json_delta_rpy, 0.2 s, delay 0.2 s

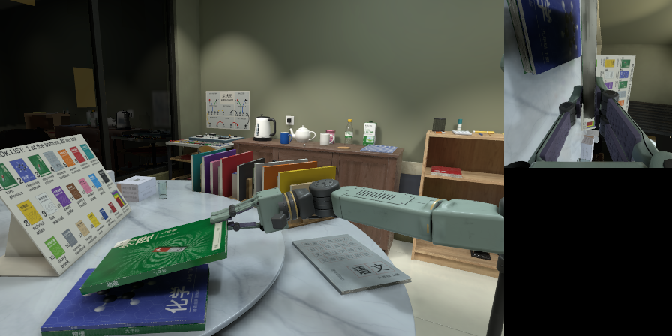R 938 -178 112, 96 -17 -22, 21 -4 98, 13. Base. Camera 1038 490 379, -25 -95 -21, -97 25 1

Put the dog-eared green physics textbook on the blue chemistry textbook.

{"arm": {"position": {"x": 14.0, "y": 17.6, "z": -6.6}, "rotation": {"roll": -0.4, "pitch": 0.3, "yaw": 0.5}, "grip": 0.00}}
